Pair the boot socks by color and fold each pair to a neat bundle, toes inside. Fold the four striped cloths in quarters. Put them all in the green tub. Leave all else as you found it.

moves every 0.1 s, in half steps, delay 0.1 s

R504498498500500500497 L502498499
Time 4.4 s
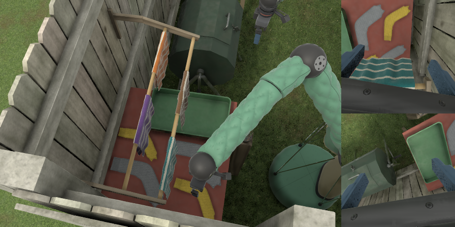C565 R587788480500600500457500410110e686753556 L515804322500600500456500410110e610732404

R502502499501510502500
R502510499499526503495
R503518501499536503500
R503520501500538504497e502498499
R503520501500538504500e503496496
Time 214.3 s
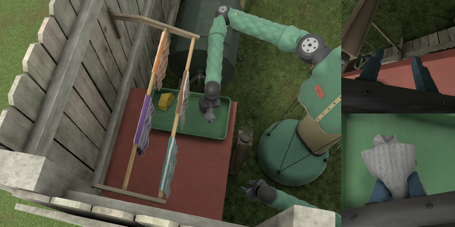C565 R528928448487596476402483487026e564873584 L578942345472588540418500443049e705944293

R427522570503522505500
R419518545505518502500
R414514523505514497500
R409512509506512495500
R407508504506512495500e460520453
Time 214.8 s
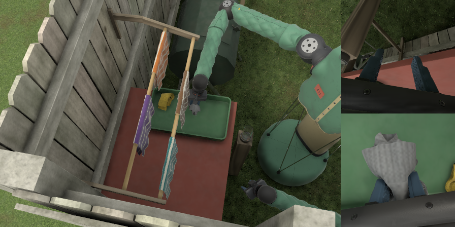C565 R510933463481596480402481503026e569872589 L578942345472588540418500443049e705944293

R410504501507510497500e454514444
R412504497507510497500
R416506491508510494500
R418506486507510492500
R418506477508510489500
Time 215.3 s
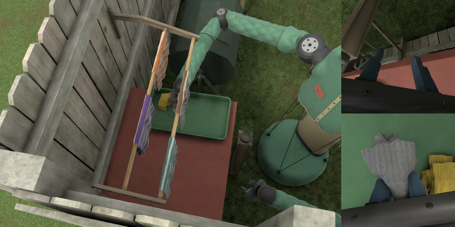C565 R484937463485598488402487512026e559875577 L578942345472588540418500443049e705944293

R422506470508510489500
R422506461508510489500
R428504461509510491500
R458500471506506495500
hold
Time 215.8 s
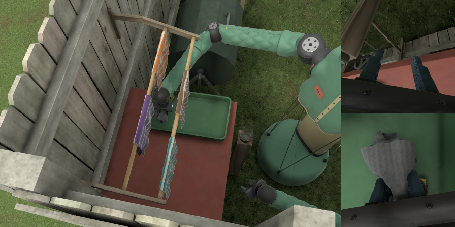C565 R463940454495600496402496520026e547880554 L578942345473588540418500443049e705944293

hold
R505496502
hold
hold
R500498496
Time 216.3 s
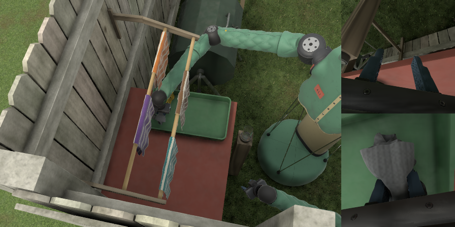C565 R461940453495600497402496521026e545880552 L578941345472588540418500443049e705944293

hold
hold
hold
hold
R504496498
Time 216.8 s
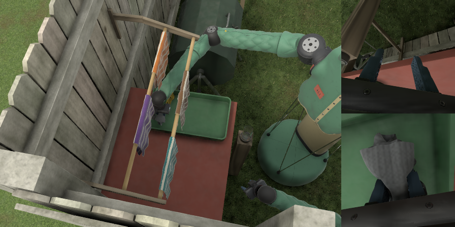C565 R461940453495600497402496521026e545880551 L578942345472588540418500443049e705944293

hold
hold
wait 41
R497508499501500497500
R494520496502500495500
R493526494504500494500
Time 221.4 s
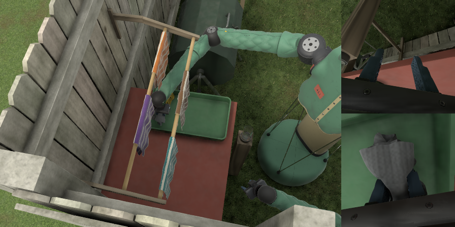C565 R460942453497600497402497521026e545880551 L578942345472588540418500443049e705944293

R495524494504500494500
R496522491
R497522488
R498518490
R498512492
